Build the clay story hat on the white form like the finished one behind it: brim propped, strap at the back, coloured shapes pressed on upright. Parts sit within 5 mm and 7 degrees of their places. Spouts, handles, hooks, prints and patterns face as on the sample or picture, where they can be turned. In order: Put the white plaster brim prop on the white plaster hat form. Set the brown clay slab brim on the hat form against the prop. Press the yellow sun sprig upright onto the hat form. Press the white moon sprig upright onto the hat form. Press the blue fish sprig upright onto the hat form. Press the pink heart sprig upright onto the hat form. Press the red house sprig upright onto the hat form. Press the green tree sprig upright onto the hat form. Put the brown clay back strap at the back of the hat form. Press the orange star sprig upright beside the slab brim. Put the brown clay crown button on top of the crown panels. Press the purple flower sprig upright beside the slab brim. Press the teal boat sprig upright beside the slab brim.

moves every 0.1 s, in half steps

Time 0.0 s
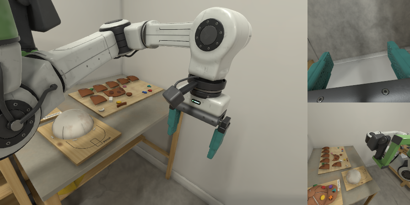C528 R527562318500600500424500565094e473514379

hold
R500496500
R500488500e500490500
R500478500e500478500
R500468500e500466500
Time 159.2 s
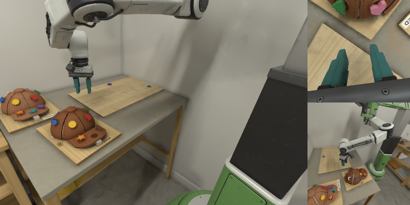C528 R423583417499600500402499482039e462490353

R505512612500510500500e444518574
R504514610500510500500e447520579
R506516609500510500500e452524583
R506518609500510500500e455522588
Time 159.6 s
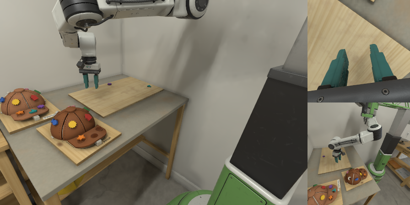C528 R424586440499600499401499489039e451494370

R506518609500508500500
R504518610500508500500
R507518611503510501500
R506518609503510501500
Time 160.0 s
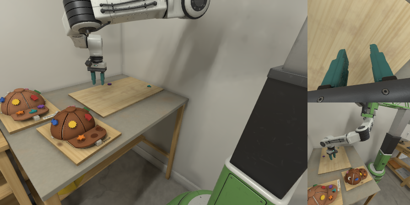C528 R425590466500600500400500497039e444500389

R506518609500510500500e483520603
R506518609500510500500e488516607
R506518609501510502500e495518607
R506518609501510502500e502518607
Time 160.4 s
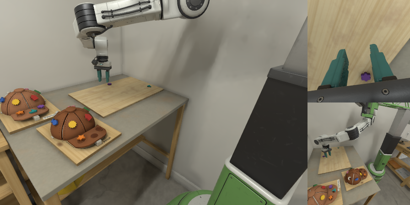C528 R426594489500600500400500504039e441504412

R504516610500510500500
R505514605500510500500
R505508593501508502500
R505506572501506502500
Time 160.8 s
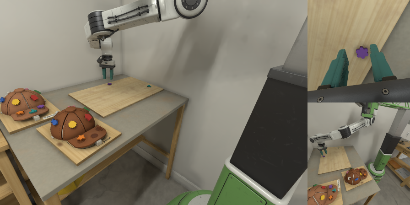C528 R427597510500600500401500511039e444508434

R502502547
R501500523
R499498510
hold
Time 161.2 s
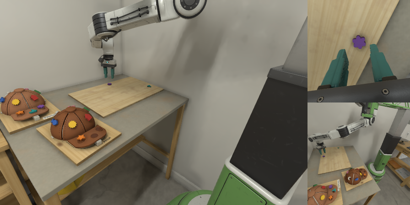C528 R427597515499600500401500511039e446509440

R500500500500502500500
hold
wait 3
R499498498
hold
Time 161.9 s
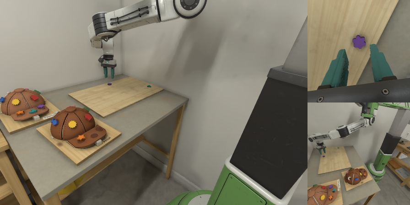C528 R427597515500600500401500512039e446509441

hold
hold
R499512498
R499528498502498499500
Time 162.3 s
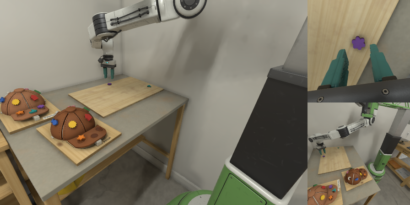C528 R427599515500600500401500512039e446510441

R501544497
R502550499
R500546500e513520515
R500532500
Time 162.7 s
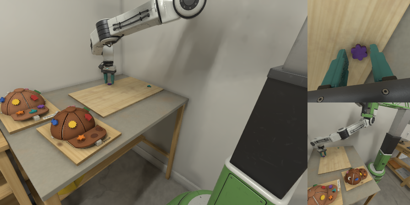C528 R427609515500600500401500512039e449515443

R500516500
hold
hold
R500498500500500500461
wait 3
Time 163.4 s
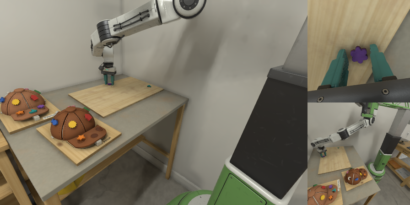C528 R427610515500600500401500511039e450516443

hold
hold
hold
hold
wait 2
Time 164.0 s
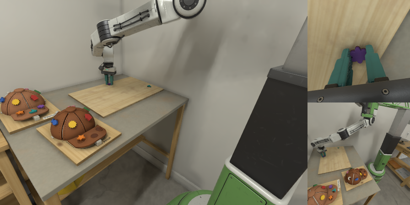C528 R427610515500600500401500511026e450516443

R501496490
R503490476
R508480454
R511472435
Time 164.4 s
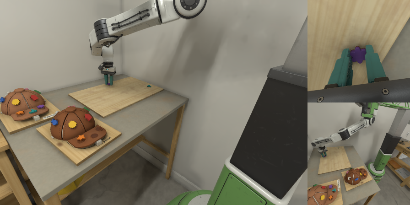C528 R428608510500600500401500511026e447515437

R514462416
R516456405e474462397
R520454400500498500500e480460395
R518454398e487460395
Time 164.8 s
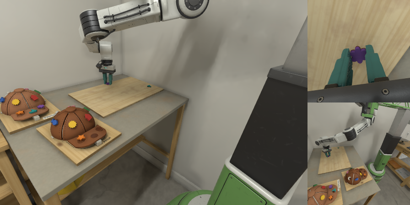C528 R431600491499600501401499511026e442508416

R518456398e496462397
R518456398e504464398
R518458398e511464398
R517460397499498498500e517460400
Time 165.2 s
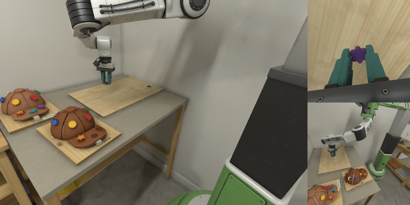C528 R435591470499600501401499511026e442500394

R517462397e530478393
R517464397e542492390
R517466397
R518468394
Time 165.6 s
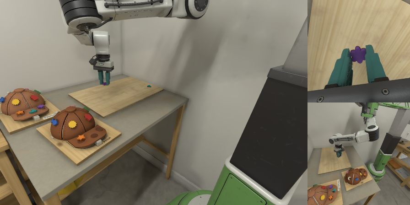C528 R439583448499600501400499510026e450496371

R518472394499498498500
R518476394
R520480393
R518484391e573462419
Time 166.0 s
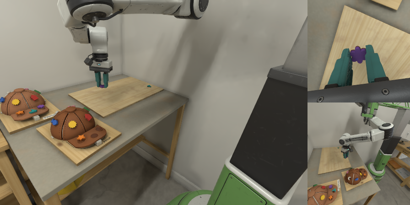C528 R443578426500600501400500509026e464489351

R518492391
R520500393
R520508393500498500500
R518518394
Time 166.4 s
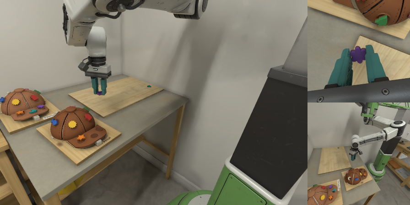C528 R447577403500600501400500508026e481484336

R517532397
R516544402
R513552419e554514476
R511552437500498500500e536516485
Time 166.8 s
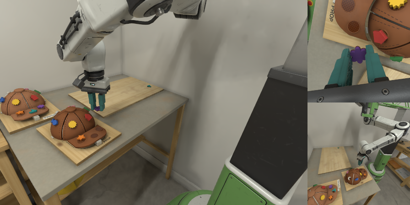C528 R450586383500600501400500508026e496485328

R508542461e520520494
R504526478
R501512490
R501504497
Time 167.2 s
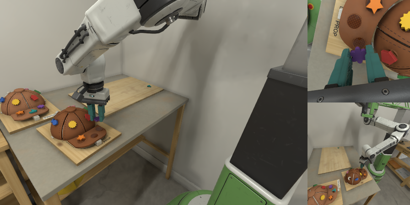C528 R451592377500600501400500507026e500488327

hold
hold
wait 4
R499510503
R501524504500502500500
